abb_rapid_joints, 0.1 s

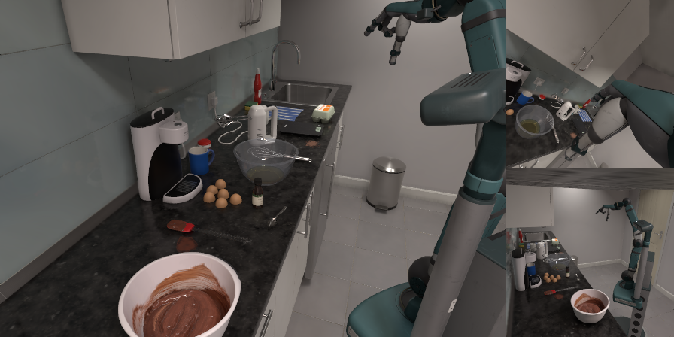R joints -3 -15 44 86 3, 346 31 552, 47 6 -88, 88 0 47, 69, tips 15 -11 124, 16 103 124, 6 44 74. Torso joints 441. Camera -326 700 675, 80 -38 -47, -43 -90 1
MoveAbsJ [-2.7,-14.8,43.9,85.7,3.3], vmax, fine, tool0;
g_MoveTo 69.2;
Set_thumb [15.2,-10.6,123.5];
Set_index [15.6,103.4,124.5];
Set_middle [6.1,43.8,74.5];
Set_torso [441.2];

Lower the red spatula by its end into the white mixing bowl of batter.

MoveAbsJ [-6.2,-17.6,52.6,80.2,6.2], vmax, fine, tool0;
g_MoveTo 52.6;
Set_thumb [15.2,1.4,124.1];
Set_index [15.6,90.7,123.1];
Set_middle [5.7,43.4,74.7];
